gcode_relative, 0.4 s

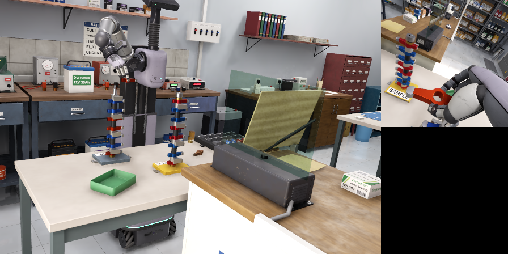R 545 -405 372, 7 43 -90, 99 -17 0, 14, tips 13 20 104, 12 56 105, 6 38 53, -8 36 47. Base. Camera 1915 -1070 586, -77 58 -26, 58 81 10

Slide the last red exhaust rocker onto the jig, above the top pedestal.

G91 G1 X-8.7 Y-34.9 Z-6.8 A0.0 B0.0 C0.0 S0.5
